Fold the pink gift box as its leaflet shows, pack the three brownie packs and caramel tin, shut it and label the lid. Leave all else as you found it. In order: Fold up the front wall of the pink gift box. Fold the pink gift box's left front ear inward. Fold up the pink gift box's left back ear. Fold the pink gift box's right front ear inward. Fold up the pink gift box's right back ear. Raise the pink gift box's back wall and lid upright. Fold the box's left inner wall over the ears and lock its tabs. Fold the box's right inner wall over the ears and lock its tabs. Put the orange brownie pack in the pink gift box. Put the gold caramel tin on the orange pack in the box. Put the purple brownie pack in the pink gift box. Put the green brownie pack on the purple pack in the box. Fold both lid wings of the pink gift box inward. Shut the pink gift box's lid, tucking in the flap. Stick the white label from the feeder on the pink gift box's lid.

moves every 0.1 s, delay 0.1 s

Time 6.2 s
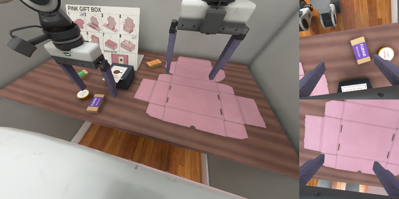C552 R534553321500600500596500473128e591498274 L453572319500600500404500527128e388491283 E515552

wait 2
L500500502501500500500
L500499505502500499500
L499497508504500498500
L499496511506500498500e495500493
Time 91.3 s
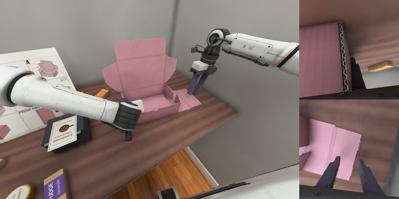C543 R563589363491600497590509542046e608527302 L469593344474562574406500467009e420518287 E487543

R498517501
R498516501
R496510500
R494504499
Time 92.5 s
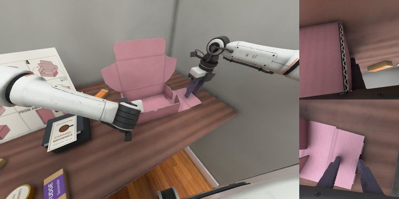C543 R560593363489599512591505542045e615530295 L468593344473562574406499467009e419517287 E487543

R489488498508506507500
R486484498506511507500
R483483497500510505500
R481484495495505503491
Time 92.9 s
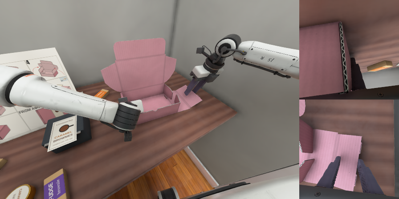C543 R557587362485596525595507531045e618529292 L468593344473562574406499467009e419517287 E487543

R479489493491500500500
R480496493488496497475e477489520
R485500495487495496500e474490521
R490503497487496496483e475494519
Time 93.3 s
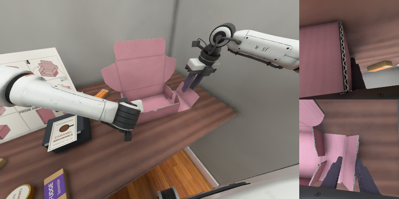C543 R550582360488598512595508531020e609525300 L468593344473562574406499467009e420517287 E487543

R497504499490498494500
R502503501494499493500
R502502502497500495500
R501501501
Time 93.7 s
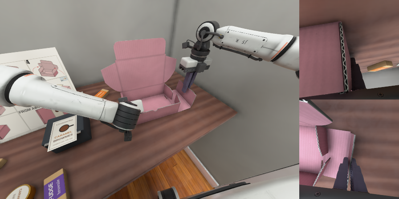C543 R550583359496600499594504533007e602523305 L468593344473562574406499467009e420517287 E487543

hold
R500501501500500500493
hold
hold
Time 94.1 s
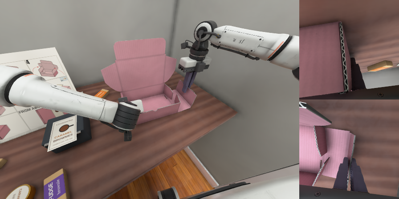C543 R550583359497600499594503533006e602523305 L468593344474562574406499467009e419517287 E487543

hold
hold
hold
R500492502501500498500
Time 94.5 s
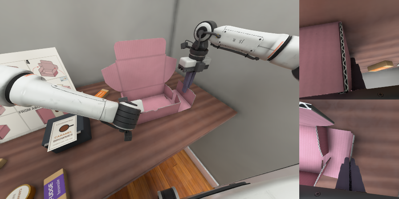C543 R549583359496600498594505533002e602523305 L468593344474562574406499467009e420517287 E487543

R498481501501500497500
R492472499502500497500
R485467496501500497500
R475467492501500498500
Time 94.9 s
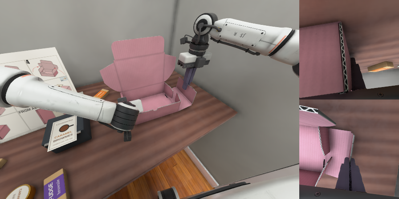C543 R547575358500600500594500533002e598519306 L468593344476561575406503467009e418518286 E487543

R465470489500500500500
R455478484499500503500
R452486483498500505510e478488505
R463493487
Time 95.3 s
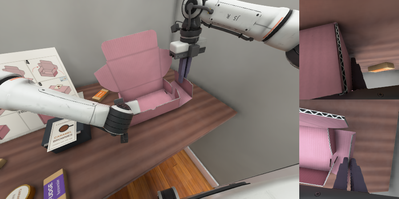C543 R537565355510599504594490532013e588512309 L467592344481560578405508470012e414518285 E487543

R478494493497499509495
R505486504500500512500
R530479516503501514497
R542484525507501514500
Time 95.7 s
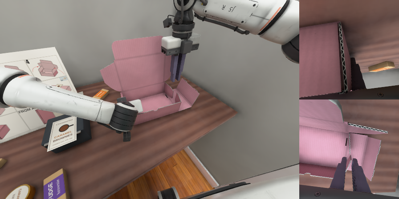C543 R534559355499600504594499533015e594511306 L469592345475561575405501468009e419517287 E487543

R548499532511501512511
R547517535512501513500
R542530535511502516514
R521539527509503519500
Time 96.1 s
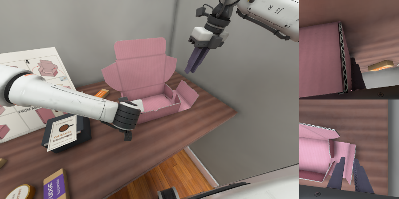C543 R554561368479596520593514533032e613522296 L468592345474561574405499467009e419517287 E487543

R498542516507504522510e527527478
R476534504504504524500
R464523495503504525500
R457516489501504523500
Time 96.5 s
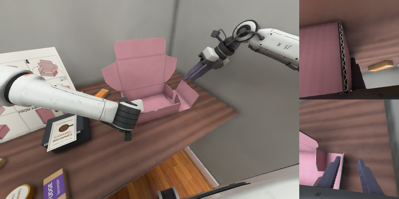C543 R551576373450581530586542530046e622533287 L468592345474561574405499467009e419517287 E487543

R457513486500504519500
R464508488500503512500
R472504491500502505500
R475500493
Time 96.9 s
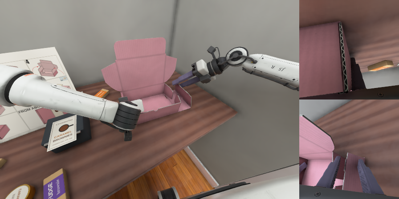C543 R536580368435567535576560526046e624536285 L468592345474561574406499467009e420517287 E487543

R474498492
R473498491501500500500
R474500491503501499496
R483506495507503495500e496495505
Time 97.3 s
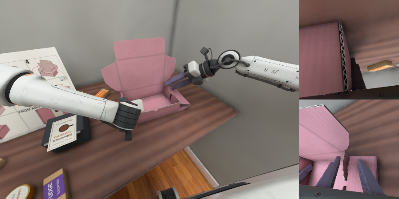C543 R525579365435567537576559527046e622536288 L468592345473562574406499466009e420517287 E487543

R492511499510504491495e498495503
R496510501511504490500e497496504
R498507502511503491500e497499504
R499505502510503491500e496499505 L499509501
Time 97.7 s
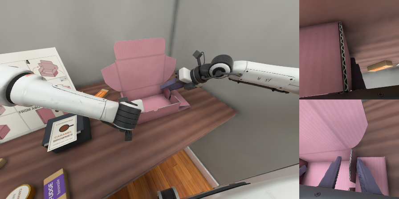C543 R522582364447568551585544530041e621534290 L468593345473562574406499466009e420517287 E487543

R499506502510503490500
R499506502514503487500
R500507503517503485495
R499507503517502485500
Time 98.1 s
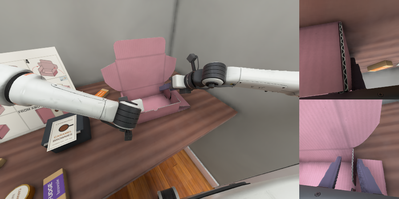C543 R522584364461565566592523532041e617535294 L468592345473562574406499467009e420517287 E487543

R500505503515501487479
R504503503509501491500
R508502504503500495472
R508502504
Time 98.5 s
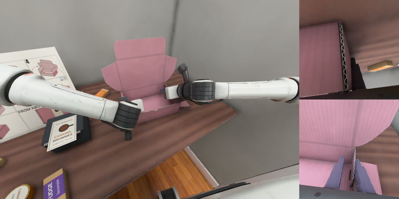C543 R523585365473557577595501532011e614536297 L468592345473562574406499467009e420517287 E487543

R507501504500500500497
hold
R502501502500500500506
hold
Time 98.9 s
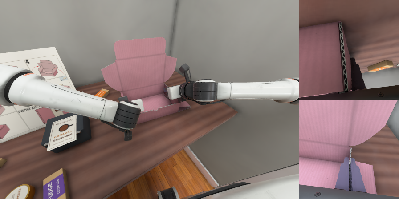C543 R525585366472557577594500533003e615536296 L468592345474562574406499467009e420517287 E487543

hold
hold
hold
hold
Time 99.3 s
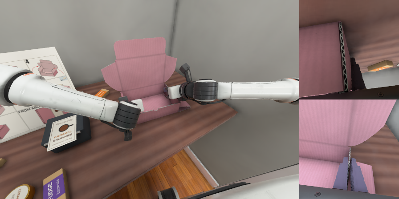C543 R525585366473557577594500533008e616536296 L468592345474562574406499467009e420517287 E487543

hold
R502485498493501497516
R506469495486501495525
R511461493480500494500e496473501
R515466491475499493531e492476504
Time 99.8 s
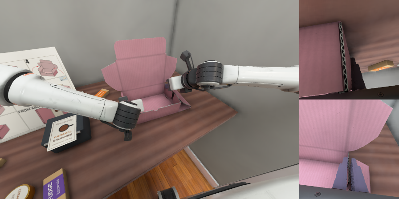C543 R528575364477572566595500532031e614529296 L468592345474562574405499467009e420517287 E487543

R520467490470499493500e486476508
R525468489467499493500
R520476490474499496500
R508489495487499498500
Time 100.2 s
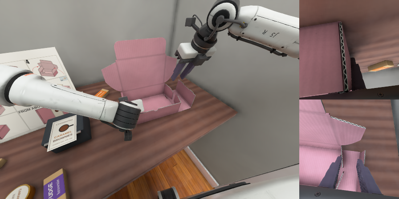C543 R537561360483594530594507533040e608520300 L468593345474562574406499467009e420517287 E487543

hold
hold
hold
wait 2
R501502501
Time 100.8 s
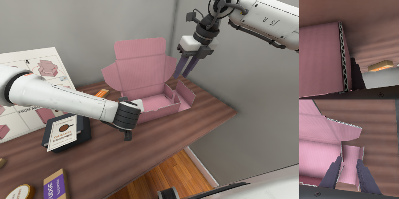C543 R537561359484595527594507533040e607519300 L468593345474562574406499467009e420517287 E487543

hold
hold
R502503501501500501509
R515515503505501503500
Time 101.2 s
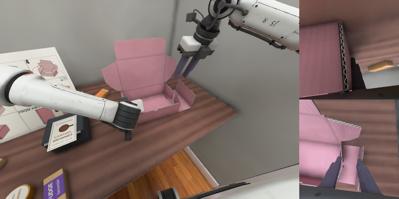C543 R538561359483595528594507533040e608520300 L468593345474562574406499467009e420517287 E487543

R526528505509501505510
R520537503509501505500
R507541501508500504500
R499544500507500503500
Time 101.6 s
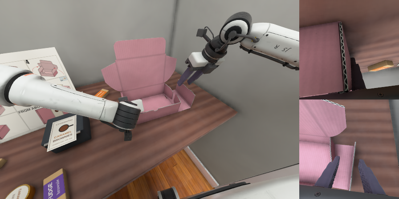C543 R545576360478589540594509533050e620529290 L468593345474562574406499467009e420517287 E487543

R497543499506501502516
R494538498
R491530497e499504502
R490517497
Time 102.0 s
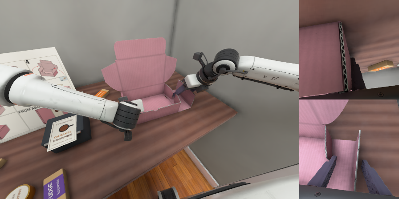C543 R543592359477586545594509532066e622534288 L468593345474562574406499467009e420517287 E487543

R490505498500500500503
R491501497
R492500498
R494498499500500498500
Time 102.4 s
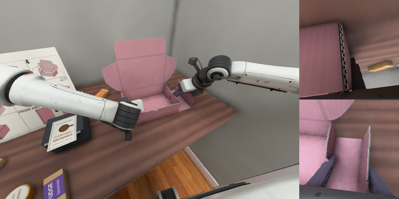C543 R539593358477586545594508532069e620534290 L468593345474562574406499467009e420517287 E487543

R495496499501499497495
R494493498502499495500
R495491498503499492490
R493489498503499491500
